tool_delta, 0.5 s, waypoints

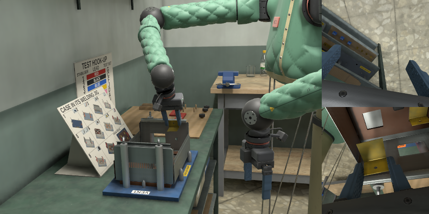R 31 408 1378, 16 93 34, -96 8 25, 39. L 253 481 962, 0 100 0, 18 0 -98, 110. Base. Camera 583, -1 24 97, 100 4 0

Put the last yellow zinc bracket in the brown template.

R531507578500501500490 L500500500500500500500 B500500500
